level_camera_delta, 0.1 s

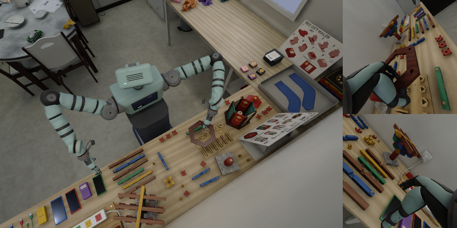R -515 1097 189, 0 100 0, 50 0 -86, 81, tips 13 -10 103, 18 89 104, 3 90 105. L 185 1095 454, 0 100 -1, 40 1 92, 14, tips 14 -21 91, 15 -57 92, 5 -37 53. Base. Camera 2052, -4 90 44, 100 4 0

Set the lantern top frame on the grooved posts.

R500500500 L533470525500485500486t502483493i504518489m500500500 B500500500
